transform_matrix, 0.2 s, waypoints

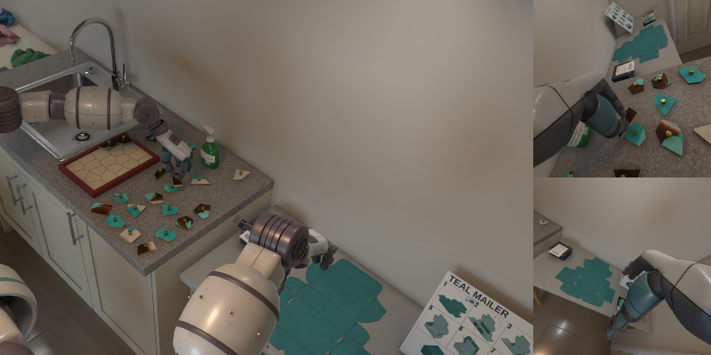R 605 -570 1356, 0 0 -100, 100 0 0, 119, tips 21 -14 152, 30 130 154, 6 130 155. L 846 175 992, -1 0 -100, -48 88 1, 1, tips 21 -41 153, 25 -69 155, 9 -54 86. Base. Camera -17 -980 2286, 57 49 -66, 71 -70 10
right matrix: -0.001 1.000 -0.001 0.605 1.000 0.001 0.000 -0.570 0.000 -0.001 -1.000 1.356; gripper: 0.119; thumb: 0.021 -0.014 0.152; index: 0.030 0.130 0.154; middle: 0.006 0.130 0.155
left matrix: -0.875 -0.483 -0.009 0.846 -0.483 0.876 0.002 0.175 0.007 0.006 -1.000 0.992; gripper: 0.001; thumb: 0.021 -0.041 0.153; index: 0.025 -0.069 0.155; middle: 0.009 -0.054 0.086
base: 0.000 0.000 0.000

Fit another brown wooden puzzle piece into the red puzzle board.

right matrix: 0.000 1.000 -0.002 0.606 1.000 0.000 0.000 -0.571 0.000 -0.002 -1.000 1.355
left matrix: -0.690 -0.724 -0.009 0.844 -0.724 0.690 -0.001 0.202 0.007 0.006 -1.000 0.991; gripper: 0.000; thumb: 0.021 -0.044 0.152; index: 0.025 -0.066 0.154
